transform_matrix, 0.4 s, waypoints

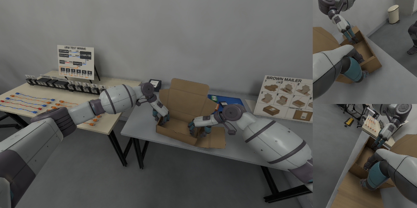R 659 -132 46, 0 1 -100, 15 99 1, 31, tips 21 32 153, 30 83 154, 6 84 155. L 701 118 44, 0 5 -100, 15 99 5, 4, tips 22 -50 151, 29 -74 153, 5 -74 153. Base. Camera 204 20 655, 73 18 -66, 24 -97 0
right matrix: -0.988 0.153 0.004 0.659 0.153 0.988 0.010 -0.132 -0.003 0.010 -1.000 0.046; gripper: 0.031; thumb: 0.021 0.032 0.153; index: 0.030 0.083 0.154; middle: 0.006 0.084 0.155
left matrix: -0.989 0.146 -0.002 0.701 0.145 0.988 0.053 0.118 0.010 0.052 -0.999 0.044; gripper: 0.004; thumb: 0.022 -0.050 0.151; index: 0.029 -0.074 0.153; middle: 0.005 -0.074 0.153
base: 0.000 0.000 0.000

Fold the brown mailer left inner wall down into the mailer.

right matrix: -0.989 0.148 0.008 0.680 0.148 0.987 0.066 -0.142 0.002 0.066 -0.998 0.041; index: 0.029 0.083 0.155
left matrix: -0.990 0.144 -0.002 0.701 0.144 0.988 0.054 0.118 0.010 0.053 -0.999 0.044; gripper: 0.000; thumb: 0.025 -0.069 0.143; index: 0.029 -0.059 0.147; middle: 0.006 -0.067 0.150
